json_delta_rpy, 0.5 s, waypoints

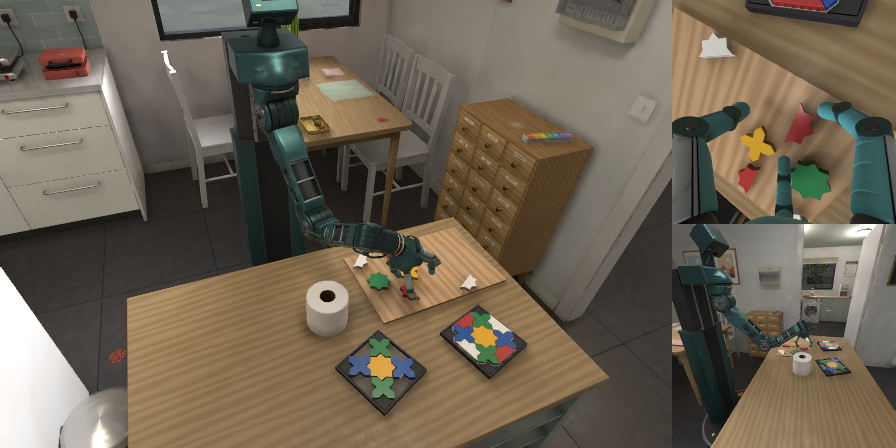R 538 257 61, 7 37 -93, 2 -93 -37, 90, tips 0 -53 152, 46 26 152, -47 27 153. Base. Camera 1186 -248 908, -72 29 -64, 35 94 3

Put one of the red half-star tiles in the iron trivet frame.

{"arm": {"position": {"x": -1.9, "y": 6.4, "z": -5.3}, "rotation": {"roll": 8.4, "pitch": 4.0, "yaw": 12.4}, "index": {"index_x": -0.1, "index_y": -0.2, "index_z": -0.3}, "middle": {"middle_x": -0.2, "middle_y": -0.1, "middle_z": 0.0}}}
